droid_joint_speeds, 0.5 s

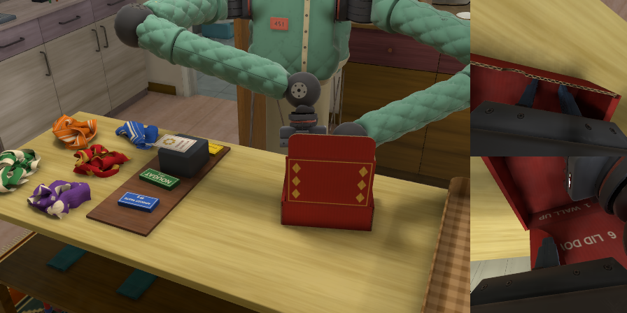R joints 98 18 -104 97 -108 69 -98, 824 110 149, 40 8 -91, -5 100 6, 0. L joints 84 46 -99 104 -87 83 -120, 715 209 16, -21 -2 -98, -5 100 -1, 41. Torso joints 597. Base. Camera 1838 185 825, -83 -20 -52, -21 98 -4

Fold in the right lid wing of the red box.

[0.04, -0.04, -0.03, 0.02, 0.10, 0.17, 0.00, 1.00, 0.00, 0.00, 0.00, 0.00, 0.00, 0.00, 0.00, 0.63, 0.000, 0.000, 0.000, 0.000]
